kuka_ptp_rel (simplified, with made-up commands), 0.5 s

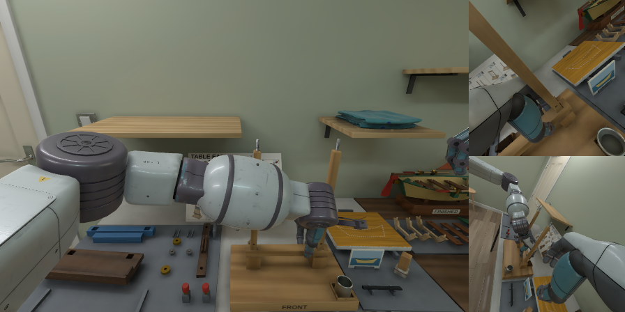R joints 103 81 -45 92 122 -81 -40, 644 -510 1207, 12 17 -98, 56 80 21, 54, tips 21 21 153, 34 95 155, 9 96 155. L joints 127 7 -107 91 56 -67 85, 766 -220 906, 3 1 -100, -98 19 -2, 23, tips 21 -35 153, 30 -81 155, 5 -76 155. Torso joints 397. Base. Head 0 20. Camera 242 0 1389, 94 0 -34, 0 -100 0

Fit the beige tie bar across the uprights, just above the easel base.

L: GRIP(40.5)
L: SET_thumb({thumb_x -1.1, thumb_y 19.2, thumb_z 2.0})
L: SET_index({index_x 0.1, index_y -17.6, index_z 0.5})
L: SET_middle({middle_x 0.4, middle_y -17.3, middle_z 0.5})
